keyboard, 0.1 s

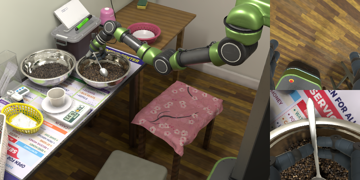R -197 1072 1590, -16 95 28, 88 0 47, 3, tips 0 -10 129, 12 10 130, -12 10 130. L 456 1235 375, -2 100 -2, -100 -2 8, 126, tips 0 75 145, 12 -74 147, -12 -74 147. Camera 1881, 1 63 78, 100 -1 0

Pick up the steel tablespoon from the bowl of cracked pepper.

R> r1 s1 x3 thumb 0 -1 1
